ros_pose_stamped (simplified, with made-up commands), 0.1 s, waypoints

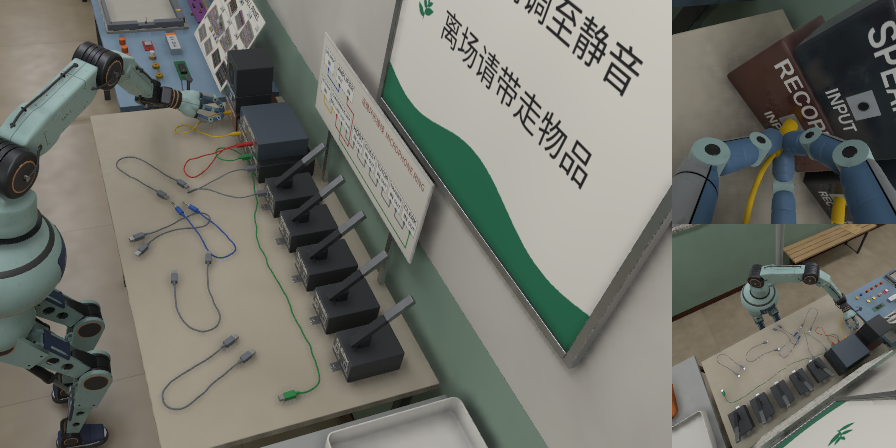R 598 483 43, 92 1 -40, 21 -87 45, 3, tips 0 -10 145, 6 3 144, -11 6 146. Base. Camera 128 -1348 1358, 34 64 -69, 93 -36 13
pose: {position: {x: 0.5977, y: 0.4833, z: 0.0433}, orientation: {x: 0.809, y: 0.217, z: 0.529, w: 0.138}}
gripper: {position: 0.0028}
thumb: {thumb_x: 0.0000, thumb_y: -0.0096, thumb_z: 0.1455}
index: {index_x: 0.0056, index_y: 0.0035, index_z: 0.1441}
middle: {middle_x: -0.0106, middle_y: 0.0056, middle_z: 0.1456}
base: {forward: 0.0000, left: 0.0000, turn_left: 0.000}

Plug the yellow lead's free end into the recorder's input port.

pose: {position: {x: 0.6042, y: 0.4828, z: 0.0426}, orientation: {x: 0.808, y: 0.217, z: 0.530, w: 0.138}}
gripper: {position: 0.0000}
thumb: {thumb_x: 0.0000, thumb_y: -0.0063, thumb_z: 0.1443}
index: {index_x: 0.0033, index_y: 0.0022, index_z: 0.1430}
middle: {middle_x: -0.0036, middle_y: 0.0021, middle_z: 0.1434}
base: {forward: -0.0003, left: -0.0001, turn_left: 0.001}
